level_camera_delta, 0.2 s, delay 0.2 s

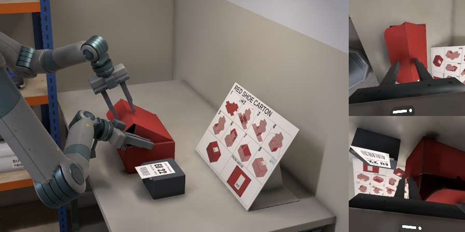R -69 779 1469, 75 48 45, -51 -2 86, 11. L -157 709 1573, 36 93 12, 88 -37 29, 54. Base. Camera 898, 1 42 91, 100 -3 0

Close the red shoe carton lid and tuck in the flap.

R500511500498500502501 L503502502 B500500500
